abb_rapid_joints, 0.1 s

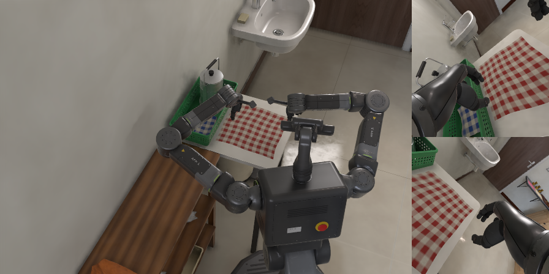R joints 124 29 -91 114 74 -101 103, 500 -90 133, 0 0 -100, 93 -38 0, 42, tips 15 18 124, 24 76 125, 7 75 125, -10 40 66, -21 39 60. L joints 119 46 -90 105 82 -69 34, 564 141 133, 2 5 -100, -88 47 0, 42, tips 15 -18 125, 23 -76 126, 6 -75 125, -10 -40 66, -22 -39 59. Torso joints 146. Base. Camera -883 466 1656, 65 -9 -75, -14 -99 -1
T_ROB_R: MoveAbsJ [123.5,28.9,-90.7,113.9,74.3,-101.4,103.2], vmax, fine, tool0;
T_ROB_R: g_MoveTo 42.0;
T_ROB_R: Set_thumb [14.7,18.4,124.4];
T_ROB_R: Set_index [23.9,75.6,125.1];
T_ROB_R: Set_middle [6.7,75.1,125.2];
T_ROB_R: Set_ring [-10.1,40.4,66.3];
T_ROB_R: Set_little [-21.4,39.1,59.6];
T_ROB_L: MoveAbsJ [119.3,45.5,-89.8,104.6,82.0,-68.7,33.6], vmax, fine, tool0;
T_ROB_L: g_MoveTo 42.3;
T_ROB_L: Set_thumb [15.3,-18.1,124.6];
T_ROB_L: Set_index [23.5,-75.6,125.9];
T_ROB_L: Set_middle [6.3,-75.3,125.1];
T_ROB_L: Set_ring [-9.6,-40.3,65.8];
T_ROB_L: Set_little [-21.6,-38.8,59.5];
Set_torso [145.8];
Set_base [0.0,0.0,0.0];

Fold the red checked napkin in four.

T_ROB_R: MoveAbsJ [124.6,22.0,-95.3,108.1,75.5,-100.6,109.9], vmax, fine, tool0;
T_ROB_R: g_MoveTo 41.9;
T_ROB_R: Set_thumb [14.8,18.0,124.4];
T_ROB_R: Set_middle [6.6,75.1,125.1];
T_ROB_R: Set_ring [-10.2,40.5,66.4];
T_ROB_R: Set_little [-21.1,39.1,59.6];
T_ROB_L: MoveAbsJ [116.7,39.8,-90.9,95.2,80.4,-65.4,28.2], vmax, fine, tool0;
T_ROB_L: g_MoveTo 41.9;
T_ROB_L: Set_thumb [15.2,-17.8,124.6];
T_ROB_L: Set_index [23.5,-75.4,125.9];
T_ROB_L: Set_middle [6.3,-75.2,125.2];
T_ROB_L: Set_ring [-9.6,-40.4,65.8];
T_ROB_L: Set_little [-21.5,-38.8,59.5];
Set_base [-0.1,0.0,0.0];
